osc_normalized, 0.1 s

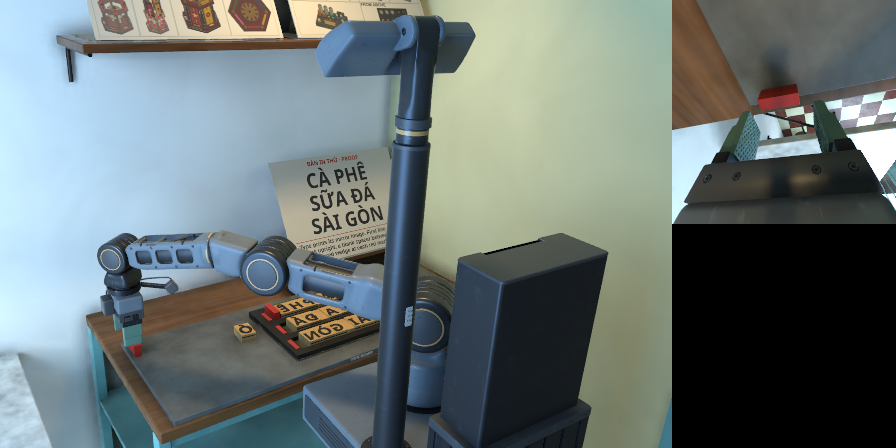R 536 441 71, 1 0 -100, -100 -2 -1, 67. Base. Camera -711 695 790, 79 -50 -35, -52 -85 4

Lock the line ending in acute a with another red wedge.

[0.000, 0.000, 0.000, 0.000, 0.000, 0.000, -0.43, 0.000, 0.000, 0.000]
